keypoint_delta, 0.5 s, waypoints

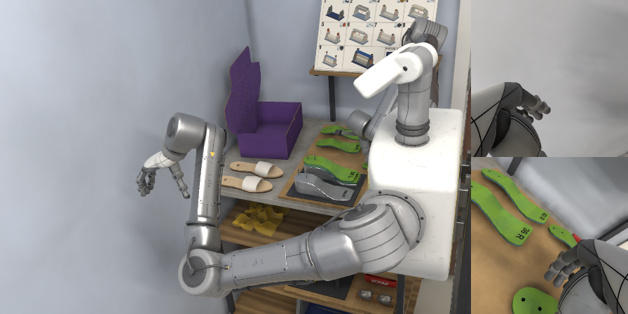R 361 1061 1606, 9 99 -5, 48 0 88, 63, tips 12 12 134, 25 90 135, 7 90 135, -11 91 131. L -296 765 1118, 0 100 0, 92 0 -39, 104, tips 9 10 133, 25 -112 135, 6 -113 135, -11 -113 131. Base. Camera 1119, -8 52 85, 99 14 0

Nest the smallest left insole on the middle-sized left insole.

R500523498504500511493500491t501508500i500493500m500493500r500493500 L500500500500500500500500500 B500500500
